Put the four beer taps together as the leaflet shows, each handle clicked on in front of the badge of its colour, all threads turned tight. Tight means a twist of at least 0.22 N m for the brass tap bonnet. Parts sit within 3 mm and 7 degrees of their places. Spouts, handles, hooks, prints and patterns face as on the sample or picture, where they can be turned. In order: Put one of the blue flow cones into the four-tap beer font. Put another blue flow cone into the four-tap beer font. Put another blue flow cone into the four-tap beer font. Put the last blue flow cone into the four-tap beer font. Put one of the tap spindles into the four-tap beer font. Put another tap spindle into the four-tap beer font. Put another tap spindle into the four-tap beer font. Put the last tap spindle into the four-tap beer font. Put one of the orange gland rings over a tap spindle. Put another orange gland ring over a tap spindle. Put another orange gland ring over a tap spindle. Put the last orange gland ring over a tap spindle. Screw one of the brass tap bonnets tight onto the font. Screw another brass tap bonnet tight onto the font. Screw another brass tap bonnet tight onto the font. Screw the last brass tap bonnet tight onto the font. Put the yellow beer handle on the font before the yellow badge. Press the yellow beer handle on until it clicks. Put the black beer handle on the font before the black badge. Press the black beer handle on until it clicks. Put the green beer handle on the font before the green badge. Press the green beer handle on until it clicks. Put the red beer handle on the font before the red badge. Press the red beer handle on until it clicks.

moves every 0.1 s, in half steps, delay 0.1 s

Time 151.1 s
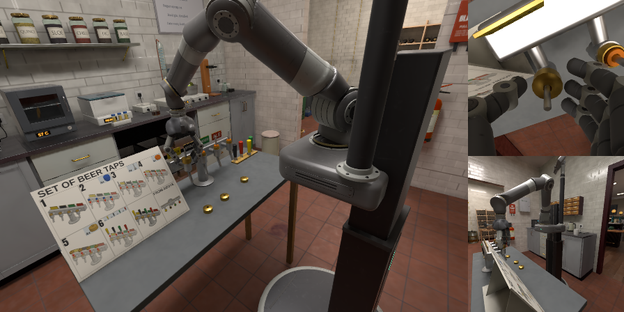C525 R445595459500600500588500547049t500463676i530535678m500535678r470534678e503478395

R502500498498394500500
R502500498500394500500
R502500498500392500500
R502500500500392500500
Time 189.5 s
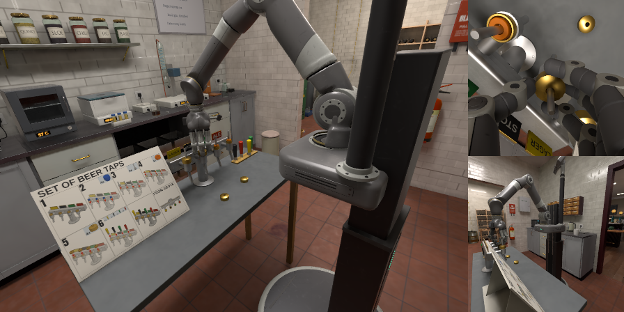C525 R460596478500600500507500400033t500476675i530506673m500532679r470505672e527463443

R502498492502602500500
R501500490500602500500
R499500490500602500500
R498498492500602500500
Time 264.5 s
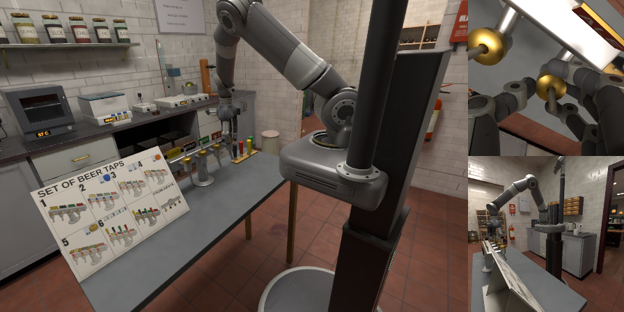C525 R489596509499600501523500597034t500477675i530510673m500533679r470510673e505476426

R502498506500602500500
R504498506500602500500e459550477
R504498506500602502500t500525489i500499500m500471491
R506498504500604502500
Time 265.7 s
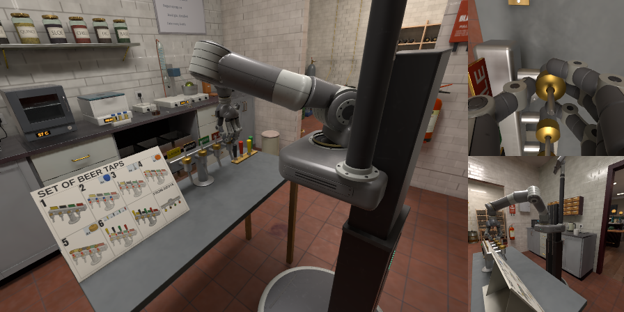C525 R488596512500600501572501431034t500476675i530509673m500533679r470510673e485506414

R506498494500538502500
R506498494500538500500
R504498494500538500500
R504498494500538500500
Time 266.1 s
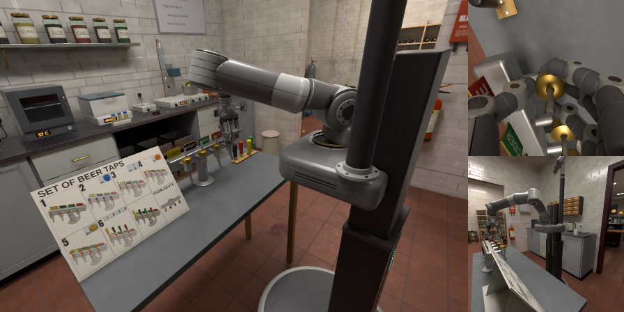C525 R488596512500600501550501413034t500476675i530509673m500533679r470510673e483511414

R504498492500538500500e492526494
R504498492500538502500e492526494
R502498492500538502500e494522498
R502498492500538500500e494522496
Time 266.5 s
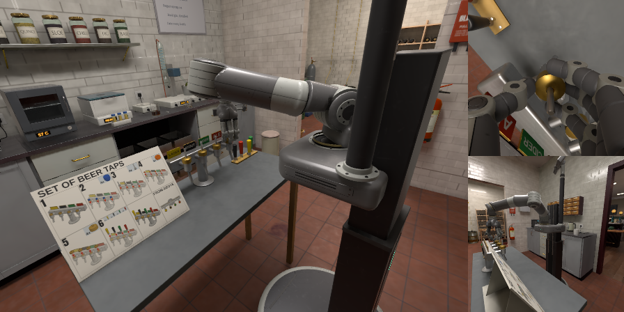C525 R489596512500600501524501403034t500476675i530509673m500533679r470510673e482516413

R500498492500534500500e494524494
R500498492500526500500e496516496
R500498492500518502500e498508496
R500498492500516502500
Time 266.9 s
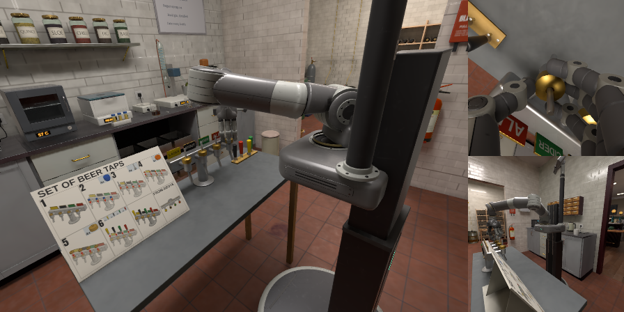C525 R489596512500600501502501400033t500476675i530509673m500532679r470510673e481520413

R500498498500500500500
hold
Rt500527488i500497499m500468489r500496499
hold
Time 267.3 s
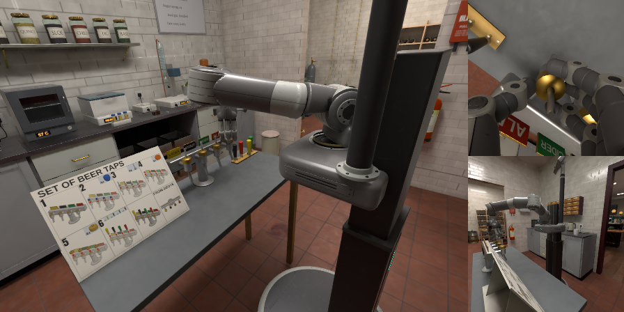C525 R489596512500600501501501400033t500476675i530509673m500533679r470510673e481521414

hold
R500498496500516500500
R502498496500532500500r500500501
R502498496502538500500
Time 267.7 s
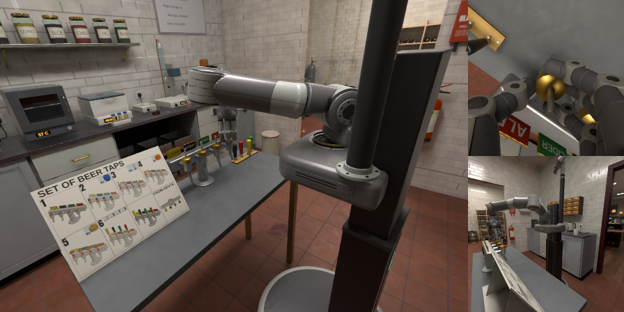C525 R489596512500600500496500400033t500476675i530506672m500533679r470507672e481521414

R502498496502538500500r500499499
R504498496500536502500
R504498496500532502500
R500498496500522500500
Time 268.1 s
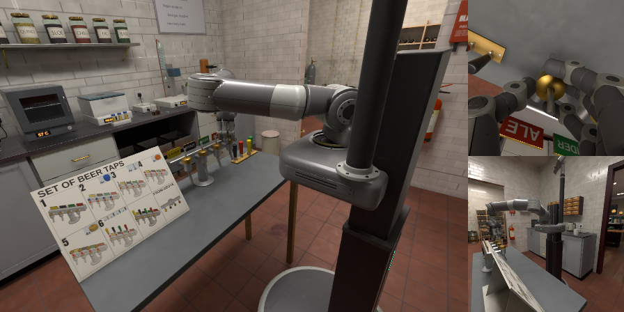C525 R490596512500600501472501404034t500476675i530506672m500533679r470507672e480525413

R498500498
hold
hold
R498498498t500514495m500483496r500499500
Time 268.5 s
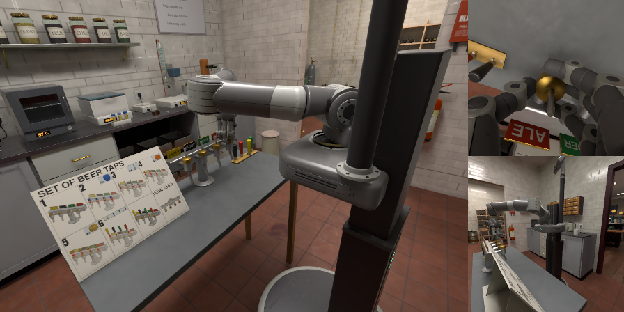C525 R490596512501600501464501407034t500476675i530506672m500533679r470508673e480527413

Rt500501500m500499500r500499500
R498496498t500499500i500502500m500501500r500502500
Rt500497500i500503500m500502500r500503500
R500496498t500497499i500505500m500503499r500505500
Rt500493499i500515502m500507499r500516502
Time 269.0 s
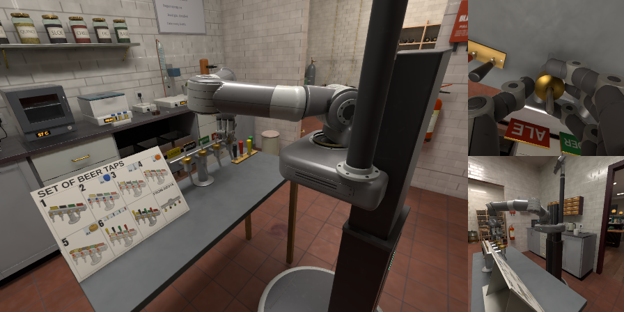C525 R490595512500600501463501407039t500473676i530508672m500535679r470509672e480527413

Rt500487499i500523504m500508499r500527504
Rt500490501i500522505m500503500r500527505
Rt500494501i500515504m500498500r500515504
R500496502i500508502m500494499r500504501
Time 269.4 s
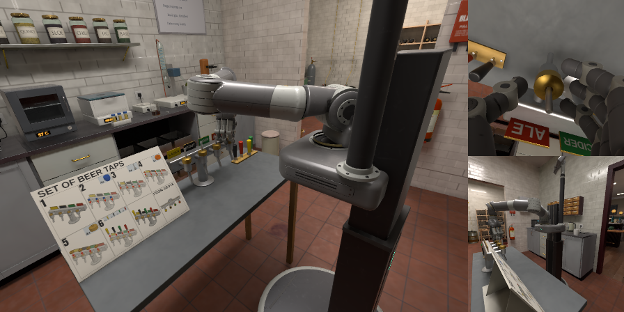C525 R490595512500600501462501407056t500463675i530530676m500542679r470535677e480526413

R502474500i500504501r500499500
R506448500m500497500
R518424501
R534416502500498500500i500501500
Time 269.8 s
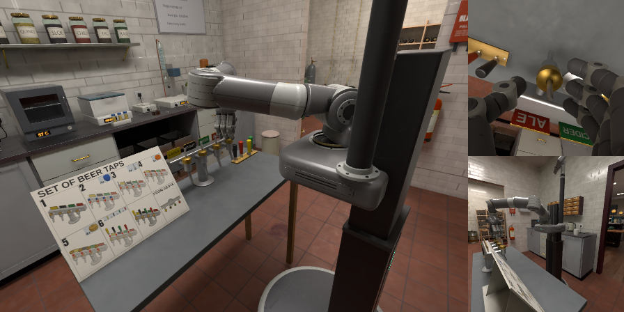C525 R491587512500600501463501407052t500462676i530535678m500537678r470536678e480522413

R556434509500488500500
R571462514498476500500
R571494524498470498500
R560516532498466498500
